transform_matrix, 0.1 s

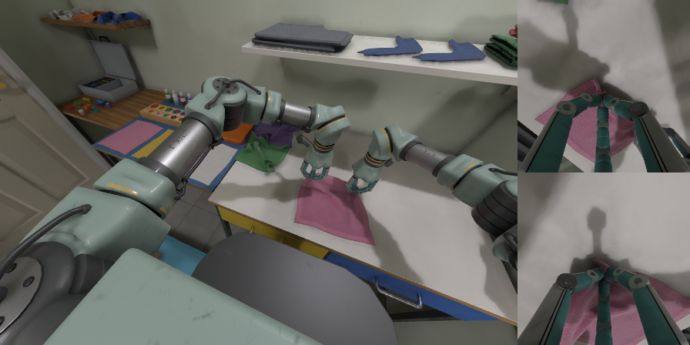R 615 -168 770, 0 0 -100, -98 -19 0, 4, tips 0 -9 146, 7 6 147, -11 7 146. L 572 2 830, 12 0 -99, 99 -1 12, 5, tips 0 8 147, 10 -7 147, -9 -7 147. Base. Head 22 48. Camera 101 29 1319, 62 25 -75, 37 -93 0
right matrix: 0.190 -0.982 0.000 0.615 -0.982 -0.190 0.000 -0.168 0.000 0.000 -1.000 0.770; gripper: 0.004; thumb: 0.000 -0.009 0.146; index: 0.007 0.006 0.147; middle: -0.011 0.007 0.146
left matrix: 0.007 0.993 0.121 0.572 1.000 -0.007 0.001 0.002 0.001 0.121 -0.993 0.830; gripper: 0.005; thumb: 0.000 0.008 0.147; index: 0.010 -0.007 0.147; middle: -0.009 -0.007 0.147
base: 0.000 0.000 0.000
head: 0.383 0.837

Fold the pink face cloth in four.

right matrix: 0.139 -0.990 -0.002 0.613 -0.990 -0.139 0.000 -0.177 -0.001 0.002 -1.000 0.774; gripper: 0.017; thumb: 0.000 0.013 0.133; index: -0.017 -0.010 0.127; middle: 0.013 -0.007 0.128
left matrix: 0.007 0.996 0.084 0.589 1.000 -0.007 -0.004 0.001 -0.003 0.084 -0.996 0.820; gripper: 0.021; thumb: 0.000 -0.016 0.133; index: -0.017 0.010 0.126; middle: 0.018 0.010 0.126
head: 0.381 0.838
